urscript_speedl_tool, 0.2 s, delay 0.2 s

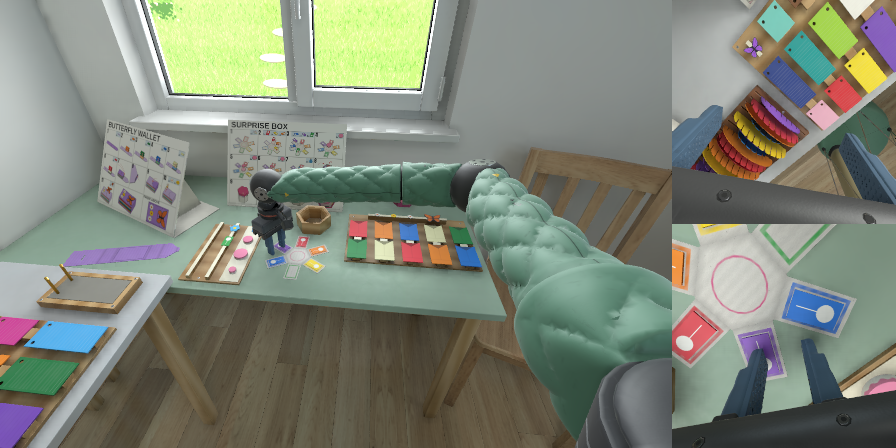R -174 608 691, 0 100 0, -61 0 -79, 33. L -710 247 -8, 0 100 0, 90 0 43, 110. Head -25 37. Camera 625, 0 60 80, 100 -1 0

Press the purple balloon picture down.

speedl(in_tool([-0.001, 0.001, 0.000, 0.00, 0.00, 0.00]), a=5) # right
rq_move(178) # right
speedl(in_tool([-0.001, -0.001, 0.000, 0.00, 0.00, 0.00]), a=5) # left
rq_move(0) # left
set_head([0.00, 0.00])
